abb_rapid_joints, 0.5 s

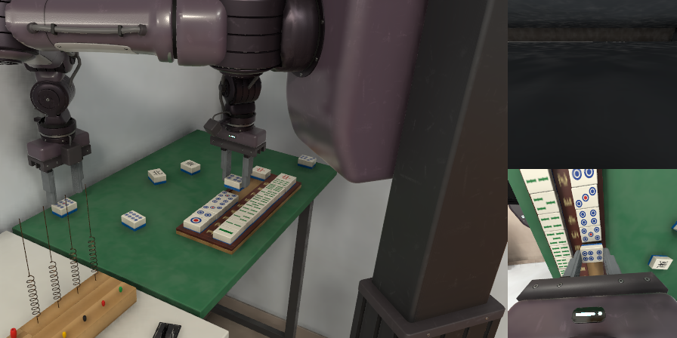R joints 101 -12 -121 86 -57 13 -120, 394 105 58, 0 0 -100, 78 62 0, 39. L joints 88 73 -109 89 -69 0 141, 442 454 47, 0 0 -100, 58 -82 0, 52. Torso joints 745. Base. Camera -526 458 568, 82 -35 -44, -36 -93 6
T_ROB_R: MoveAbsJ [100.5,-12.2,-121.5,85.6,-57.1,12.6,-119.8], vmax, fine, tool0;
T_ROB_R: g_MoveTo 38.8;
T_ROB_L: MoveAbsJ [87.7,73.0,-108.5,88.9,-69.0,-0.4,141.0], vmax, fine, tool0;
T_ROB_L: g_MoveTo 51.8;
Set_torso [745.4];
Set_base [0.0,0.0,0.0];

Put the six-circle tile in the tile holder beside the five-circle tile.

T_ROB_R: MoveAbsJ [100.4,-12.4,-121.4,85.5,-57.2,12.6,-121.2], vmax, fine, tool0;
T_ROB_R: g_MoveTo 29.8;
T_ROB_L: MoveAbsJ [87.5,73.1,-108.5,88.4,-68.7,-0.1,141.1], vmax, fine, tool0;
